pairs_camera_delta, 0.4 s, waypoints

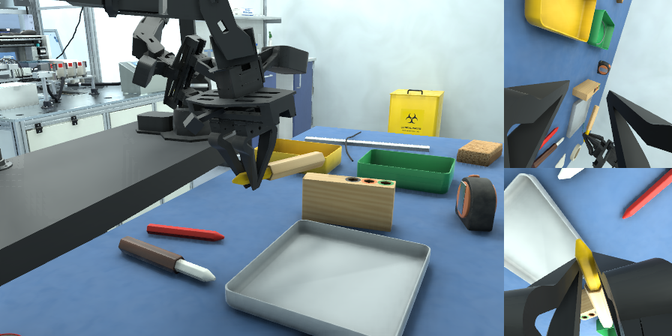R 1 12 526, 21 91 36, -66 -14 74, 12. L -60 -140 845, 81 55 -23, 38 -77 -51, 42. Camera 1123, -2 -95 -30

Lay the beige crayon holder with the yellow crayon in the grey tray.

R: position x=+39 y=+46 z=-53 rotation rx=-0.7 ry=+6.7 rz=+3.5 grip=-10 | L: position x=+0 y=+0 z=+0 rotation rx=-0.1 ry=+0.1 rz=+0.2
